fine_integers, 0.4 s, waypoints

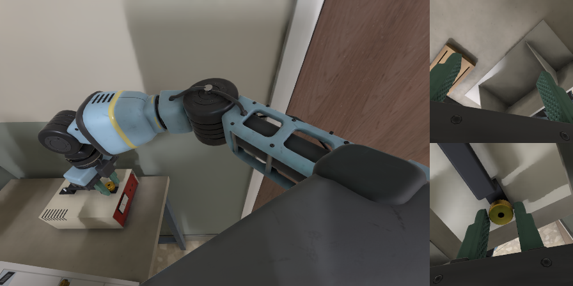R 512 82 118, 0 0 -100, 69 -72 0, 30. L 328 381 322, 0 0 -100, 0 -100 0, 90. Base. Camera 121 -42 565, 61 -36 -70, -51 -86 0
51231,8187,11818,29144,11685,-15,2996,32830,38143,32246,31399,73,63,9000,0,0,0

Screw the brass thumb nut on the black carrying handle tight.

51575,7983,11818,20998,23367,-13,2996,32863,38162,32240,31395,11,7,9000,5,4,-1
